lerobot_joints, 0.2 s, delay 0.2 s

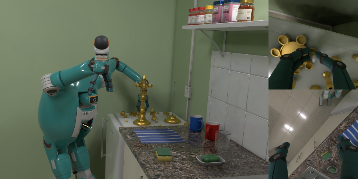R joints 132 5 95 70 74 115 39, 510 -321 367, 0 0 -100, 0 100 0, 126, tips 0 -75 146, 12 74 147, -12 74 147. L joints 93 136 -120 101 -74 57 33, 148 659 30, -1 0 -100, 53 85 0, 13, tips 0 15 146, 12 -15 146, -12 -16 146. Torso joints 464. Base. Camera 1487 -1476 633, -55 82 -17, 83 56 4
{"right_j1.pos": 132.0, "right_j2.pos": 4.6, "right_j3.pos": 95.0, "right_j4.pos": 69.7, "right_j5.pos": 74.0, "right_j6.pos": 114.7, "right_j7.pos": 38.6, "right_grip.pos": 100, "right_thumb_x.pos": 0.0, "right_thumb_y.pos": -74.9, "right_thumb_z.pos": 145.6, "right_index_x.pos": 11.5, "right_index_y.pos": 73.6, "right_index_z.pos": 146.7, "right_middle_x.pos": -11.5, "right_middle_y.pos": 73.6, "right_middle_z.pos": 146.7, "left_j1.pos": 92.6, "left_j2.pos": 136.0, "left_j3.pos": -120.1, "left_j4.pos": 101.3, "left_j5.pos": -73.6, "left_j6.pos": 57.2, "left_j7.pos": 32.7, "left_grip.pos": 11, "left_thumb_x.pos": 0.0, "left_thumb_y.pos": 14.7, "left_thumb_z.pos": 145.8, "left_index_x.pos": 11.5, "left_index_y.pos": -15.2, "left_index_z.pos": 146.0, "left_middle_x.pos": -11.5, "left_middle_y.pos": -16.1, "left_middle_z.pos": 146.1, "t1.pos": 463.8, "forward.pos": 0.0, "left.pos": 0.0, "turn_left.pos": 0.0}

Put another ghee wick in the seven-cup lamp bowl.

{"right_j1.pos": 132.0, "right_j2.pos": 4.6, "right_j3.pos": 95.0, "right_j4.pos": 69.7, "right_j5.pos": 74.0, "right_j6.pos": 114.7, "right_j7.pos": 38.6, "right_grip.pos": 100, "right_thumb_x.pos": 0.0, "right_thumb_y.pos": -74.9, "right_thumb_z.pos": 145.6, "right_index_x.pos": 11.5, "right_index_y.pos": 73.6, "right_index_z.pos": 146.8, "right_middle_x.pos": -11.5, "right_middle_y.pos": 73.6, "right_middle_z.pos": 146.8, "left_j1.pos": 92.6, "left_j2.pos": 136.0, "left_j3.pos": -119.8, "left_j4.pos": 101.4, "left_j5.pos": -73.6, "left_j6.pos": 57.4, "left_j7.pos": 32.8, "left_grip.pos": 23, "left_thumb_x.pos": 0.0, "left_thumb_y.pos": 23.8, "left_thumb_z.pos": 145.3, "left_index_x.pos": 11.5, "left_index_y.pos": -22.1, "left_index_z.pos": 147.1, "left_middle_x.pos": -11.5, "left_middle_y.pos": -22.9, "left_middle_z.pos": 147.2, "t1.pos": 463.8, "forward.pos": 0.0, "left.pos": 0.1, "turn_left.pos": 0.0}
